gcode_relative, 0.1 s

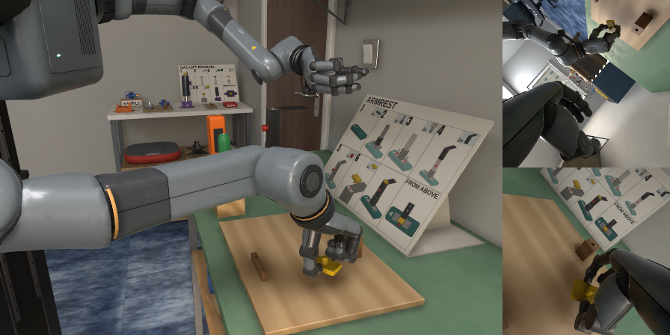R 553 -155 41, 0 -1 -100, 82 57 0, 14, tips 17 25 108, 26 66 109, 6 44 64, -13 41 57. L 645 53 339, 84 -55 4, 52 81 28, 38, tips 17 -19 124, 26 -74 125, 6 -74 125, -13 -40 67. Camera 405 -678 400, 4 95 -32, 100 -4 -1

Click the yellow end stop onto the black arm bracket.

T1 G91 G1 X0.0 Y0.0 Z0.0 A0.0 B0.0 C0.0 S0.4
T2 G91 G1 X-14.1 Y-12.2 Z-16.7 A2.9 B-0.5 C-1.3 S37.6
